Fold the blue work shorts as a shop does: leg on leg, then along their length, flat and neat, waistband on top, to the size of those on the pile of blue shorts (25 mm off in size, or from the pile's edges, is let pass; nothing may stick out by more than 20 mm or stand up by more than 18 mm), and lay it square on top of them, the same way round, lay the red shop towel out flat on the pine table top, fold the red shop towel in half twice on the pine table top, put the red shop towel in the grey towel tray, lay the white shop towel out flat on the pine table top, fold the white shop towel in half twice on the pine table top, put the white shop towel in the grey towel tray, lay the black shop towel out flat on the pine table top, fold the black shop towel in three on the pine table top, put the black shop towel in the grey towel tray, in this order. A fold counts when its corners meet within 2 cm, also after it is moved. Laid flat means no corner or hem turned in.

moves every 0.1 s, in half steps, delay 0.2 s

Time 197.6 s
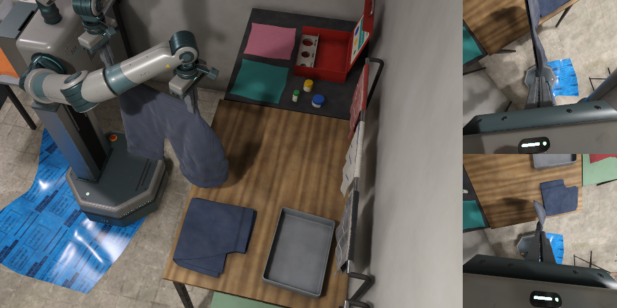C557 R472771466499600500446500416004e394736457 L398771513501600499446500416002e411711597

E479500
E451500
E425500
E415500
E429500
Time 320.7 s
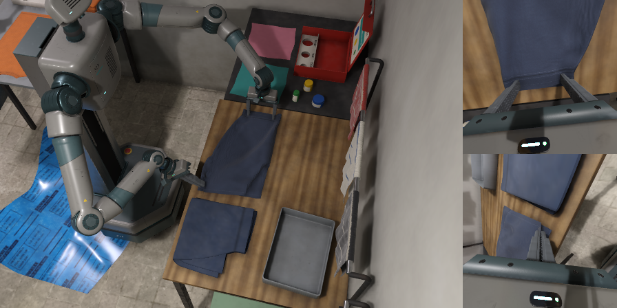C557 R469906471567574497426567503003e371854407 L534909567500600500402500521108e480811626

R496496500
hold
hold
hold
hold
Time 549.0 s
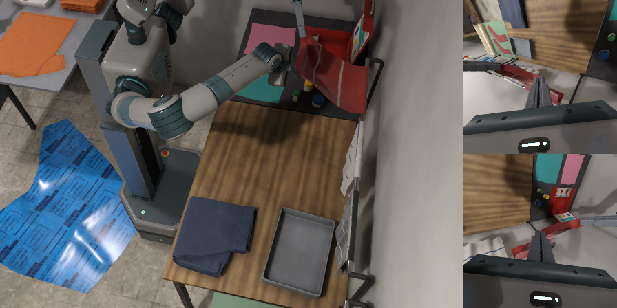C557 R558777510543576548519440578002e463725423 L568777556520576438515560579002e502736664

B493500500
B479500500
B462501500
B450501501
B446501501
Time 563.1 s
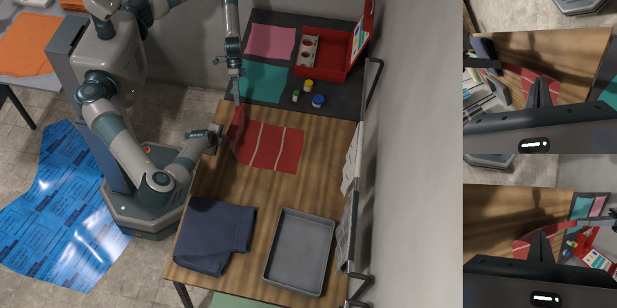C557 R492885516533577555527437573002e441800407 L504885562506577437506563578002e486795679

R445552511506500499500 L445552511494500503500
R447552509506500499500 L445552511494500503500
R445552509508500499500 L445550511494500503500
R443550510 L443550514494500503500
R443548510506500501500 L445546513494500503500
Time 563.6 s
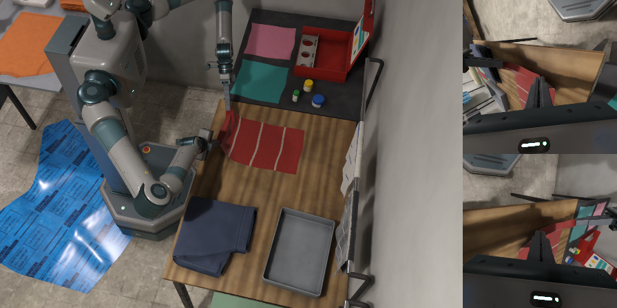C557 R481896519532575558527434570002e435815405 L493897565505575434505566575002e481807684

R451538511506500499500 L451540513494500503500
R463528507506500499500 L463528509
R476516503 L476516505
L488506502498500500500
hold
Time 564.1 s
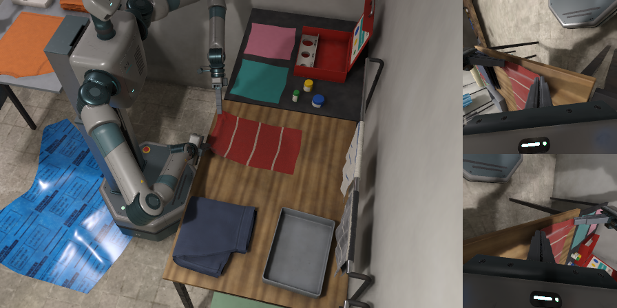C557 R471905521532572561526431568002e427825404 L483905567504573431504569573002e475815687

hold
L498498500
hold
hold
hold
R500500500
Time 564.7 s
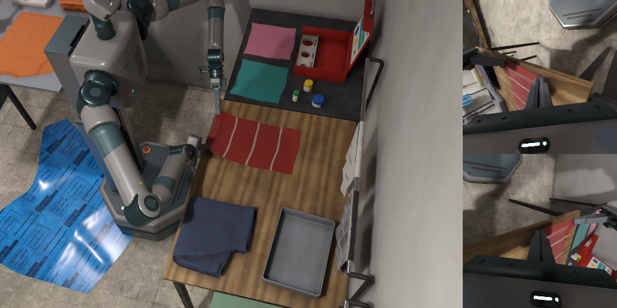C557 R471906521532572561526431567002e427825404 L483906567504572431504569572002e475815687

hold
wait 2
R498496500500500500507 L498498500500500500510
R498496500500500500514 L498496500500500500514
R498494500 L498494500
L498494498
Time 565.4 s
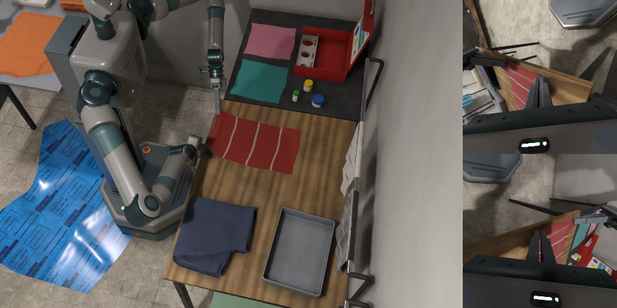C557 R471906521532572561526431567016e427825404 L483906567503572431504569572002e475815687

hold
R500496500
hold
L498498500
hold
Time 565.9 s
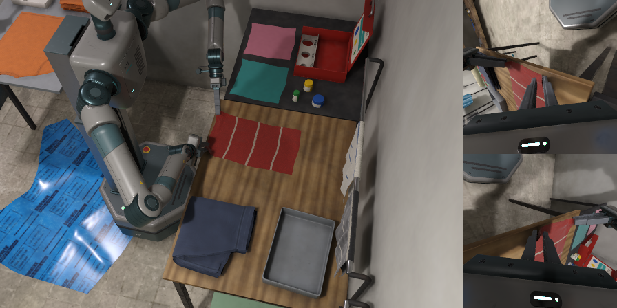C557 R471905521532572561526431567016e427825404 L483905567503572431504569572016e475814687

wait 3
R495492495 L497492506
R490486489 L498484512
R487476480 L497474523
R482468474 L496468529
R482464470 L496464533
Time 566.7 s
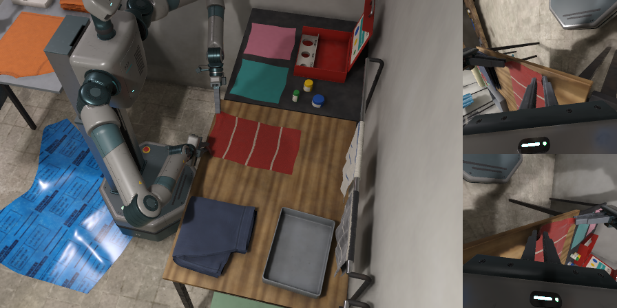C557 R470903519532572561526431567016e426823403 L483903570503572431504569572016e474812689

R482464470 L494464531
R485470476 L495470527
R489476481 L497478521
R492486489 L498486512
hold
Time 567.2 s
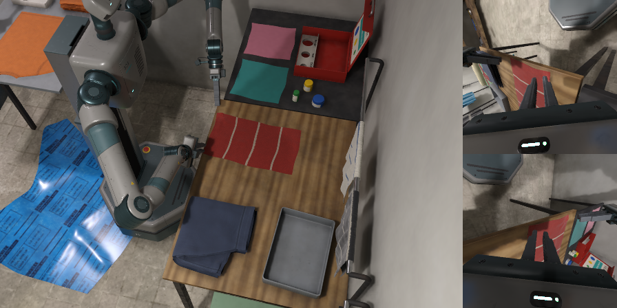C557 R467897514532572561526431567016e421816398 L482897575504572431504569572016e470804694

hold
hold
hold
B496501500
B485504500
B469507500
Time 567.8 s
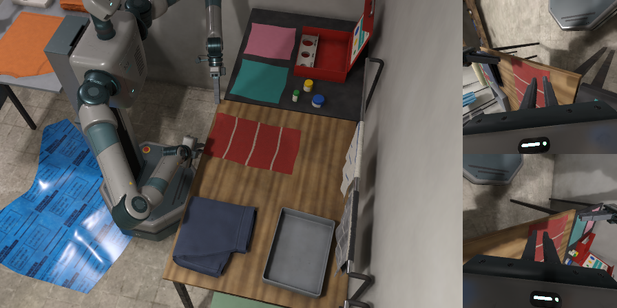C557 R467896513532572561526431567016e420815398 L482896576503572431504569572016e469803695

B455511500
B446513501
B445513501
B452511500
B465508500
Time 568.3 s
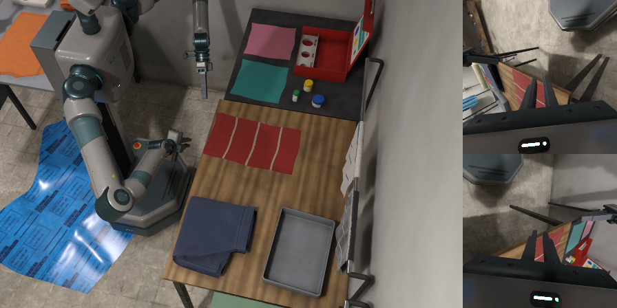C557 R445896524532572561526431567016e399815407 L460896587504572431504569572016e448803705

B481505500
hold
hold
hold
hold
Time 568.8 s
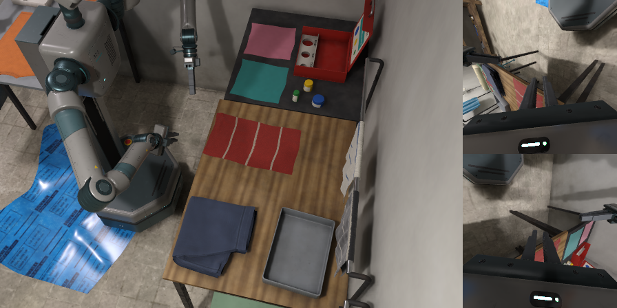C557 R438896528532572561526431567016e391815412 L453896590504572431504569572016e440803709

hold
hold
hold
hold
hold
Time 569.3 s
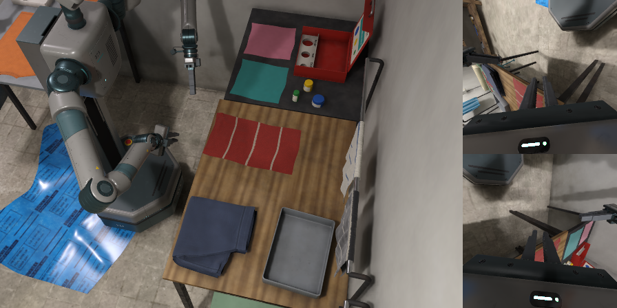C557 R437896528532572561526431567016e391815412 L452896591504572431504569572016e439803709

hold
hold
R499500496502506498503 L500500498498494500503
R505502489504512497507 L503502494496488499507
R508504481507520495500 L509504491492480499500
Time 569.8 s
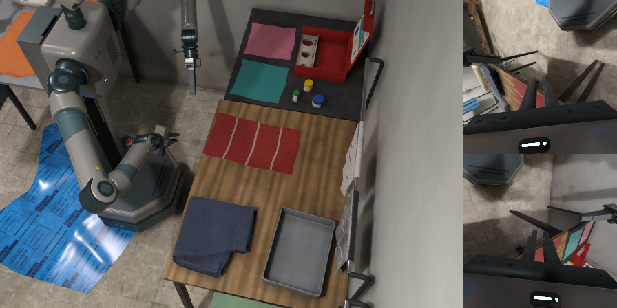C557 R437896528532572561526431567019e391815412 L452896590504572431503569572019e439803709

R511506476509528493504 L513506488490474497504
R511508474511532492500 L515508490488468498500
R513508474511534492504 L515508488487466496504
R513508476511532492500 L517508488487466496500
R513508478511532491505 L517508488487466496505
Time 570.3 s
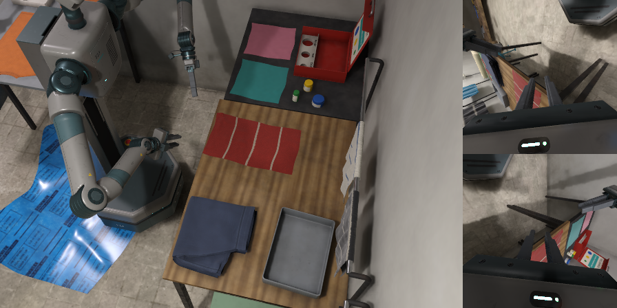C557 R440898523546567558535426557031e378824410 L455898588517567428491574567031e431816712

R513508478511532491500 L517508488485468496500
R514508480511534491504 L515510488485468496504
R514510482511534492500 L514510486485468496500
R512510484511534492504 L514510486488466498505
R514510486509534493500 L515510488488466498500
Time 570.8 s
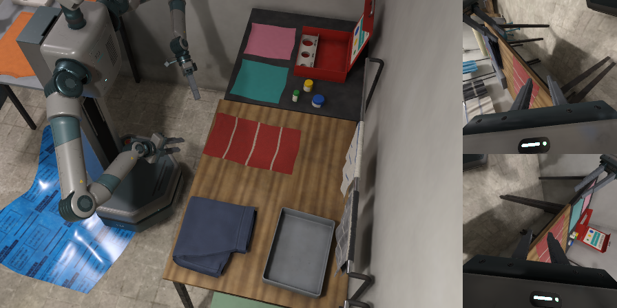C557 R443900519562559551542420542040e366835411 L458900585535560428479580556040e422830712

R513510488509534491505 L513510488488466498504
R513510490511534491500 L513512488487466496500
R513512492511534491505 L512512486487466496505
R515514494511532491500 L514514484487468494500
R518518500509532489505 L514518482487468494505
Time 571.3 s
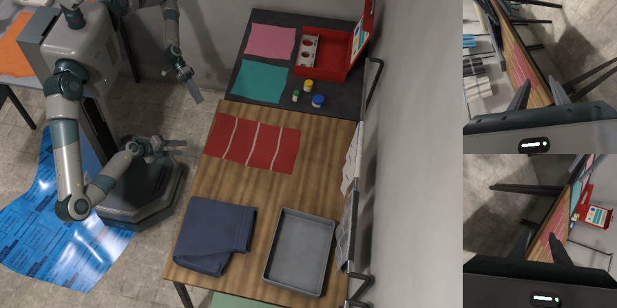C557 R446902516576552538546415525054e358847417 L462902583553553433468585542054e414845708

R521524503508532487500e483574553 L513524478487468492500
R521528507508532485505 L513528476487468490506
R522530511508532485500 L513530474487468490500
R520532516508530485506 L513530474487468490505
R520530516506532485500 L513530476487468490500e442582429
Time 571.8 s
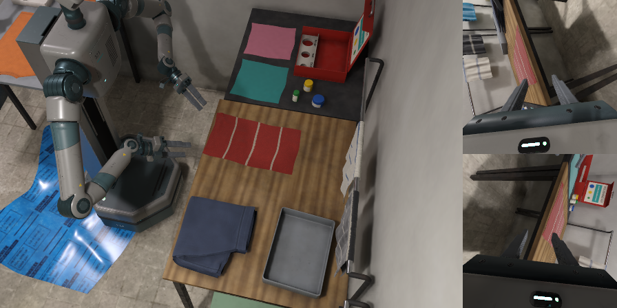C557 R450907517587543523542410509064e354862427 L465907578570543443466590526065e403863699

R520528516506532485505 L513530478487468490505e444576427
R522524511506532485500 L516524480489468489500
R525520507506528485500 L520520483489470489500
R540518501505520489500 L536518483
R556516495 L554516483495488495500
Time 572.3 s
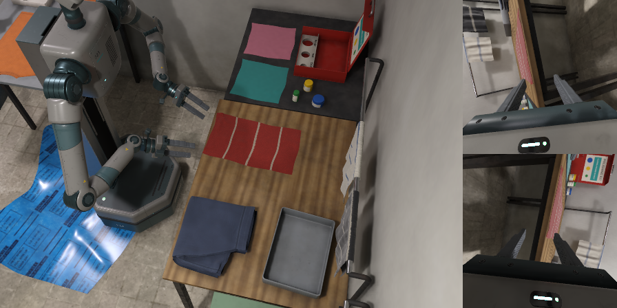C557 R455913520594533505533406496075e350877444 L468913573584533456468594510075e392879684

R567514489 L566514481
R569510487 L570510483
R559504488e544498500 L561504486
R543502492e536496499 L545500490
R524498495 L526498495
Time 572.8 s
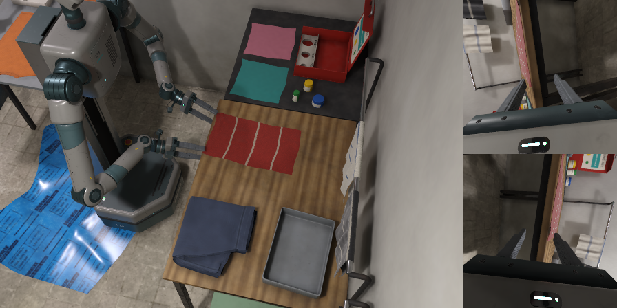C557 R469916518595530501530405494075e357880448 L482916570587530460470595506075e396883676

R510498499
L502498500
hold
hold
hold
R498502500 L498502500
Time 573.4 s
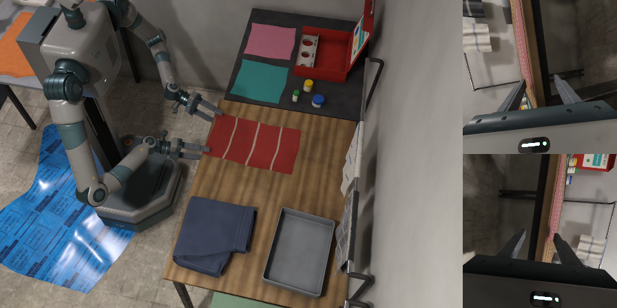C557 R471916517595530501530405494075e360880448 L484916569587530460470595506075e399883675

R498506500 L498506500
R498510500 L498510500
R498512500 L498512500
R498512500 L498512500
R498510500 L498508500
L498504500
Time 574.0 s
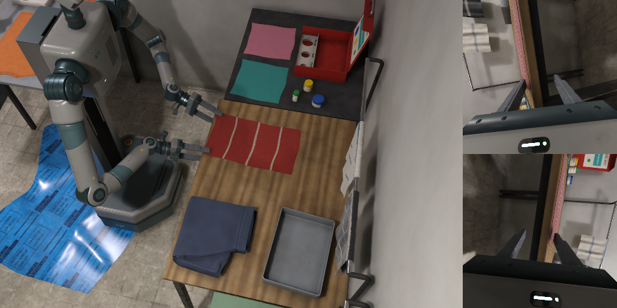C557 R471918517595530501530405494075e359880449 L484918569587530460470595506075e398883674

hold
hold
R494500501 L494502501
R490500501 L488500504
R484500502 L480500505
R480500505 L474500505e495496511
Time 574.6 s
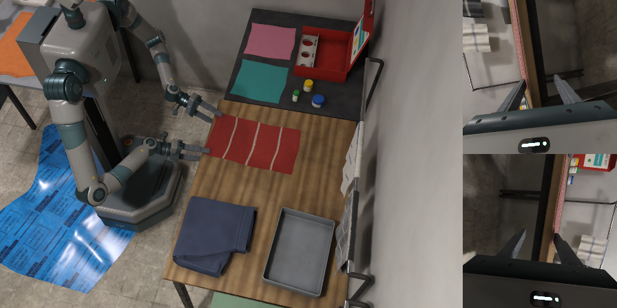C557 R471919517595530501530405494076e359880449 L484919569587530460470595506075e397883674

R476500505 L471500506e491496511
R474500505 L471500506e489496511
R474500505 L471500506e483498510
R476500505 L471500506
R480500505 L474500505
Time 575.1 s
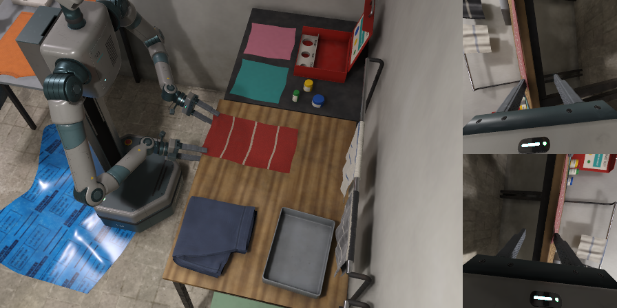C557 R467919518595530501530405494076e356881449 L479919570587530460470595507075e395883676

R484500502 L480500505
hold
hold
hold
hold
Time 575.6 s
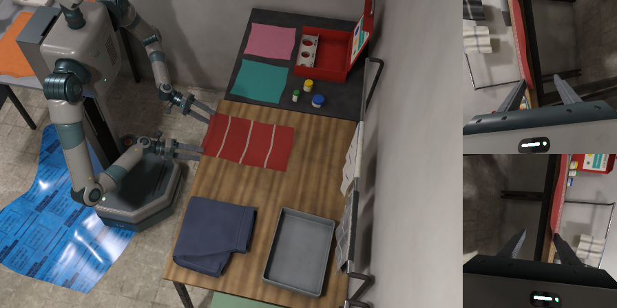C557 R464919519595530501530405494076e354881449 L476919571587530460470595506075e392883677

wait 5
R498486498499500490482 L498488500499500490482
R499474494497500478464 L500474498495500478465
R497468492494500471500 L498470498494500471500
R493478491494500471500e487508506 L494480497494500471500
R499478494495502478500 L499478496495500478500
R500482498 L500482498
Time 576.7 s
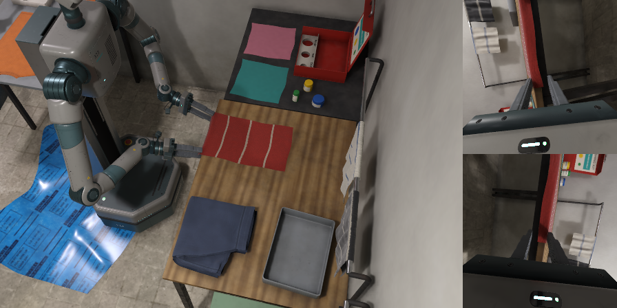C557 R464914517599516500516401497040e351881450 L476914571590516460484599504040e388884676

hold
R498496500500500498500
hold
hold
R498498500
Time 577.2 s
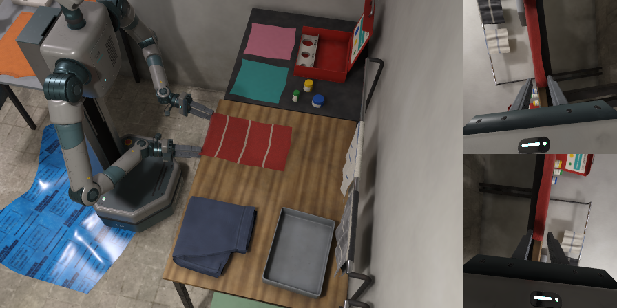C557 R464912517599510499510401498040e351882450 L476912570591511459489599502040e388885676

hold
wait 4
R498494500500500500494 L498494502500500500493
R496490501500500500487 L496490503500500500486
R496488501 L496488503
R496488501500500500493 L496488501500500498494
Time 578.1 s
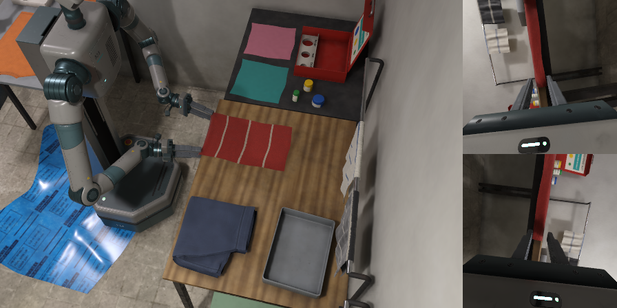C557 R464912517599510499510401498027e351882450 L476912570591511459489599502026e388885676

R496488501 L496488501500500500500
R494488503500500500490 L496488501500502500490
R494488503500500502494 L494488501500502502493
R494488503500500502497 L494488501500500502496
R496492501501500504500 L494492501500500502500
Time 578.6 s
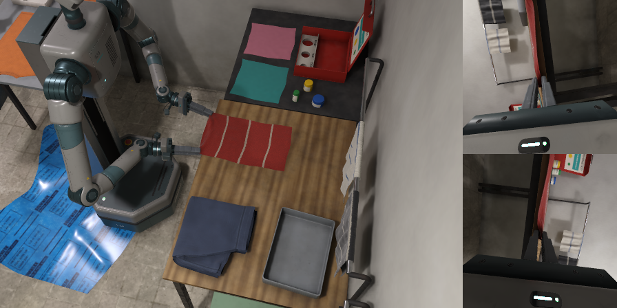C557 R463910517599511499511401498014e351881449 L475910571590511459489599502011e388884677

R496496501500500502494 L496496501500500502500
R496502501501500504500 L496502501501500504500
R496504501 L496504501
R498504500 L498504500
R498502500
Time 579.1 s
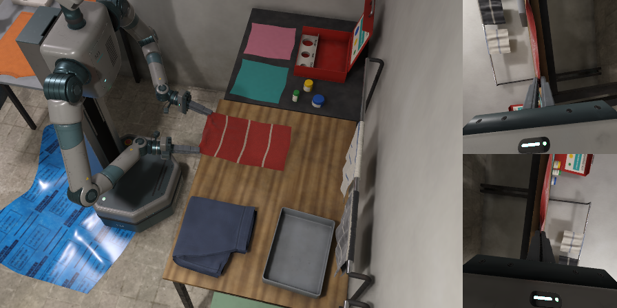C557 R463909517599513499513401497003e351881449 L475909571590513459487599503007e388884677

hold
hold
R498496500500500498506 L498496500500500500504
R500494500500500498513 L498494500500500498508
R500492500499500496500 L500492502499500496500
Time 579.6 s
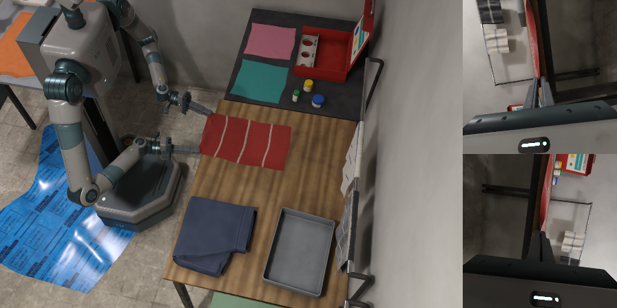C557 R463910517599513499513401497006e351881449 L475910571590513459487599503007e387884677

R500490500499500496508 L500492502499500496508
R500490500499500496500 L500490500499500496500
R500492500499500496500 L500492500499500496500
hold
R498496500 L498496500
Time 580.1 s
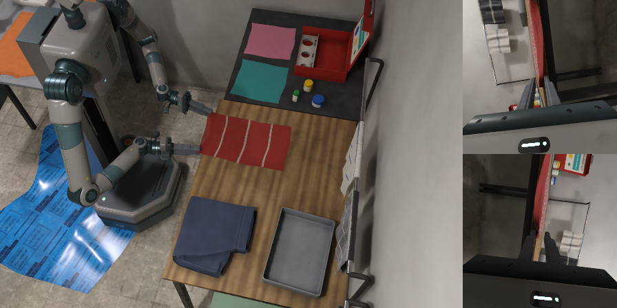C557 R463908517599511499511401498024e350881449 L475908571591511459489599503023e387884677

hold
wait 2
R496498501500500498500 L496498501500500498500
R494496501499500496500 L494496503499500496500
R490496501499500494500 L490496503499500494500
R488494502499500492500 L488496504499500492500
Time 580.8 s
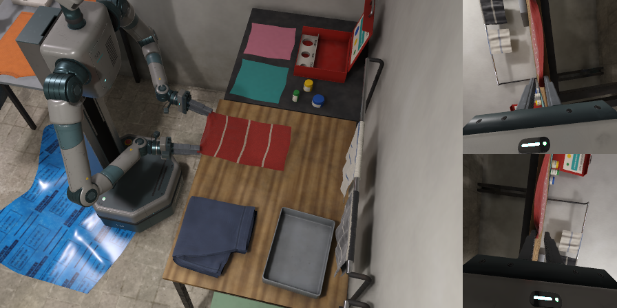C557 R463908517600510499510400498024e350881449 L475908571591510459490599502023e387884677

R486494502499500492500 L488496504497500492500
R486494502497500490500 L488494504497500490500
R486494500497500490500 L488494504497500490500
R488494500497500490500 L486494504499500490500
R488494500 L488494504499500492500
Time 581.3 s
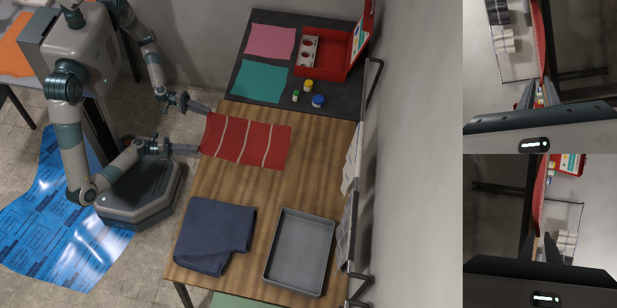C557 R461907518600504499504400499024e348882450 L473907571591505459495600501023e385884677

R492496501499500494500 L491496505
R494498501
L496498503500500498500
R498498500
hold
